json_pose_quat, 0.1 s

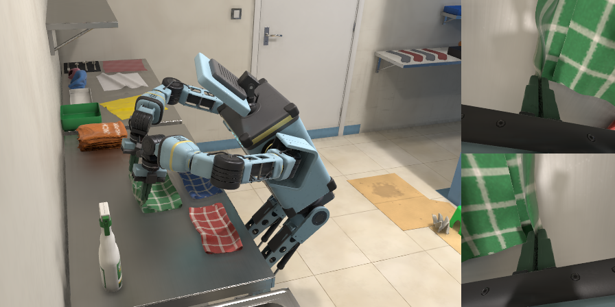R 598 -48 967, 23 1 -97, 97 10 23, 3. L 583 174 967, 24 2 -97, -97 -9 -24, 2. Base. Camera 737 1601 1887, -28 -84 -46, -95 30 3
{"right": {"position": [0.598, -0.048, 0.967], "rotation": [0.083, 0.664, 0.739, 0.083], "gripper": 0.003}, "left": {"position": [0.583, 0.174, 0.967], "rotation": [0.089, -0.734, 0.668, -0.080], "gripper": 0.002}, "base": [0.000, 0.000, 0.000]}

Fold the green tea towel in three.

{"right": {"position": [0.583, -0.050, 0.968], "rotation": [0.096, 0.662, 0.737, 0.097], "gripper": 0.000}, "left": {"position": [0.567, 0.172, 0.969], "rotation": [0.107, -0.732, 0.666, -0.097], "gripper": 0.001}}
